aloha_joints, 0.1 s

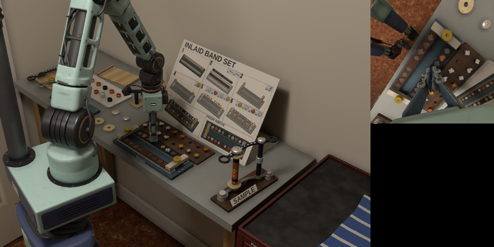R joints -37 25 -13 128 11 29 41, 368 161 52, 0 0 -100, 43 90 0, 4. Torso joints 395. Base. Camera -340 -1125 1093, 45 69 -56, 84 -54 0
[-0.639, 0.430, -0.219, 2.228, 0.185, 0.499, 0.720, 0.03, 0.395, 0.000, 0.000, 0.000]

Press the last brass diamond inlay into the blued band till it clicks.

[-0.639, 0.429, -0.219, 2.228, 0.185, 0.500, 0.721, 0.04, 0.395, 0.000, 0.000, 0.000]
